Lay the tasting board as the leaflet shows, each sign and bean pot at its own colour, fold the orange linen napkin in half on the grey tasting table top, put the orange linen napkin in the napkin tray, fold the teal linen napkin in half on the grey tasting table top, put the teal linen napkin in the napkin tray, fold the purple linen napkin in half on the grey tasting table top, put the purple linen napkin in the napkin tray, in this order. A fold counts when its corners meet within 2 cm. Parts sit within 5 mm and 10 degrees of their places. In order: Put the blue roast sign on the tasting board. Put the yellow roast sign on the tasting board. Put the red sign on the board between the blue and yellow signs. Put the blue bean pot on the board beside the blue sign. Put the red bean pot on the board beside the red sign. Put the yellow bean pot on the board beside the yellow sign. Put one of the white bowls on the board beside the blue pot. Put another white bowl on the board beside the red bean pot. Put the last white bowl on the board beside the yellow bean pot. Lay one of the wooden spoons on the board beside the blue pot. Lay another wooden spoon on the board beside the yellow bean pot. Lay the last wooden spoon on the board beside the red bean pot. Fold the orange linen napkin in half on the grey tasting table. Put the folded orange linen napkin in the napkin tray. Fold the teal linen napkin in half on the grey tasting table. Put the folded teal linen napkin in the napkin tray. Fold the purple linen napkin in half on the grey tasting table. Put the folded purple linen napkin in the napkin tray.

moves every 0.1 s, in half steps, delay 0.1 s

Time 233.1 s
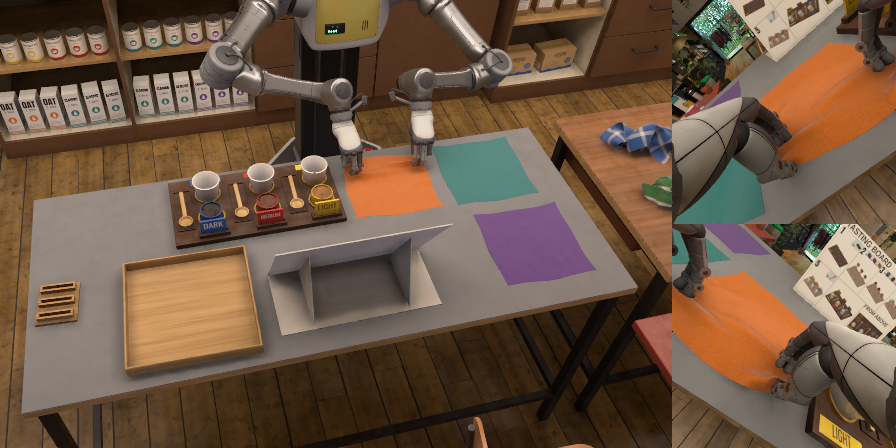C547 R525846631501600498531498405022t515529634i525568635m507566636r489544571e430771652 L575846643500600499486501599032t514474634i525426635m507426635r489456572e642816720

Ri500496500m500494500 Lt501494500i500505500m500505500
Ri500496500m500494500 Lt501493500i500505500m500505500
Ri500495500m500494500 Lt501492499i500505500m500505500
Ri500495500m500494500 Lt502491499i500506500m500505500
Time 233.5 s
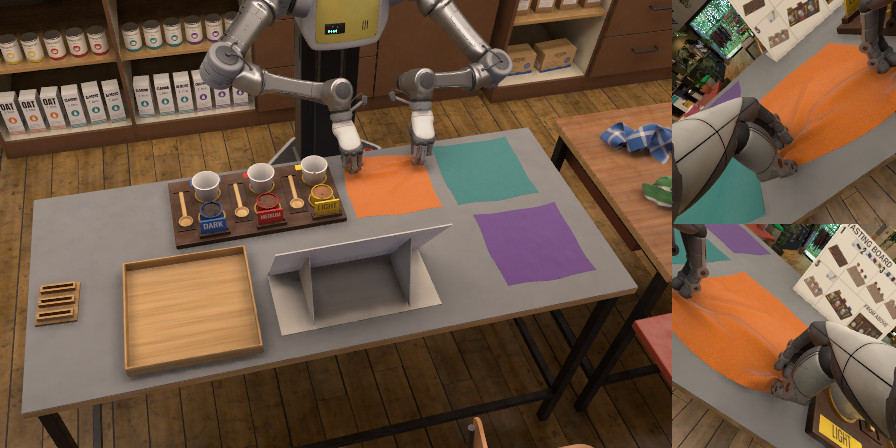C547 R525846631501600498531498405016t515529634i525563635m507559636r489544571e430771652 L575846643500600499486501599025t515473635i525432636m507433635r489456572e642815720

Ri500495500m500494500 Lt502491499i500506500m500505500
Ri500495500 Lt501492499i500506499m500505500
Ri500495500m500499499 Lt501492499i500506499m500505500
Ri500495499 Lt501492499i500505500m500505500
